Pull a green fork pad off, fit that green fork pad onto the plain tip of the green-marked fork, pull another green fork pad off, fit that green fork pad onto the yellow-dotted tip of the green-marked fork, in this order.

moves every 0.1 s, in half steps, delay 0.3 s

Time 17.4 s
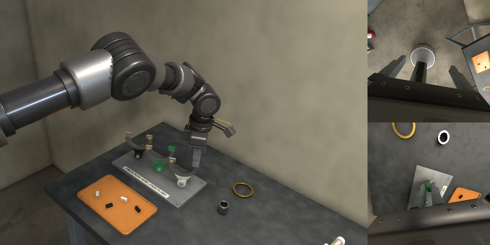C531 R524654436500600500484500401015e478561390 L334587424500600500599500510110e289503372

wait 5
R499498499
hold
hold
R499490499
R497480500
R487466504500498500500
R473456510500496500500
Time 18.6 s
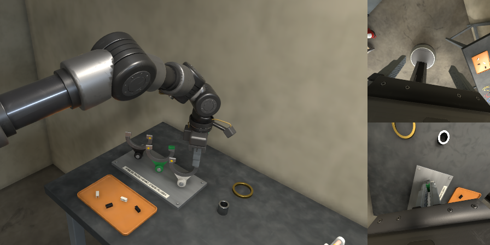C531 R524654436500600500484500401008e478561390 L334587424500600500599500510110e289503372

R450460521500494500500
R428470532500492500500
R414478541500490500500
R409484542500490500500
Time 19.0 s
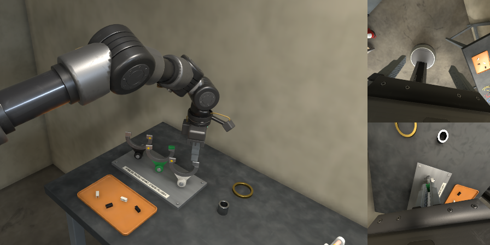C531 R522648437500600500486500401008e477556389 L334587424500600500599500510110e289503372

R412492539499492501500
R418496537499492501500
R429500531500492500500
R443504525501494501500
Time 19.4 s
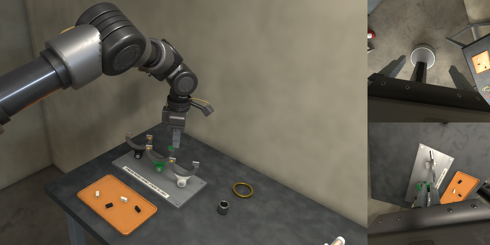C531 R506643444500600500492500400008e472548391 L334587424500600500599500510110e289503372

R460506517501496501500
R476506510
R487504507
hold
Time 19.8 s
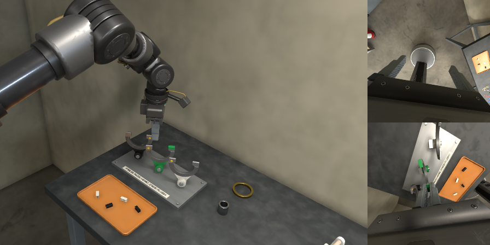C531 R491643451500600500497500400008e467545395 L334587424500600500599500510110e289503372

R499500501
hold
hold
hold
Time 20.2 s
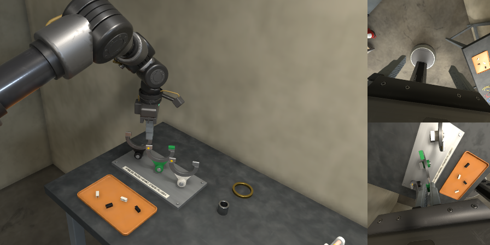C531 R487644453500600500498500400008e466545396 L334587424500600500599500510110e289503371

hold
R500510500
R500520500
R501528499
R500528500
R500524500
R500518500
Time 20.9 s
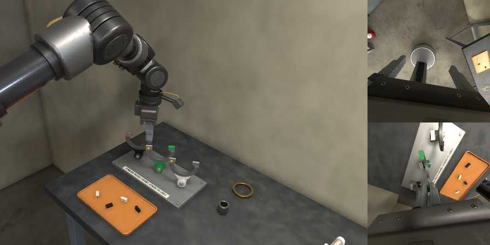C531 R487646453500600500498500400008e466547397 L334587424500600500599500510110e289503372

R500514500
R499512499
R499510499
R500510497
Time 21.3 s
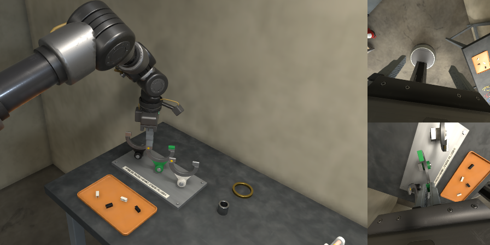C531 R488651453500600500498500400008e467550398 L334587424500600500599500510110e289503372

R501512499
R501514499
R501516499
hold
